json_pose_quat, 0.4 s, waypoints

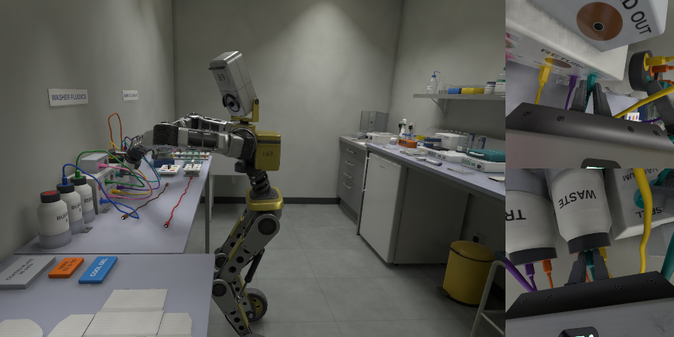R 620 -74 182, 88 2 -48, -2 100 1, 14. L 590 34 115, 56 -46 -69, 2 -82 57, 14. Base. Camera 63 1418 489, -5 -97 -24, -100 4 3
{"right": {"position": [0.620, -0.074, 0.182], "rotation": [0.510, -0.007, 0.860, 0.009], "gripper": 0.014}, "left": {"position": [0.590, 0.034, 0.115], "rotation": [0.282, 0.914, 0.096, 0.275], "gripper": 0.014}, "base": [0.000, 0.000, 0.000]}

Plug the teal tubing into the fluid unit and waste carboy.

{"right": {"position": [0.620, -0.075, 0.186], "rotation": [0.479, -0.009, 0.878, 0.007], "gripper": 0.000}, "left": {"position": [0.589, 0.035, 0.116], "rotation": [0.282, 0.915, 0.096, 0.272], "gripper": 0.000}}
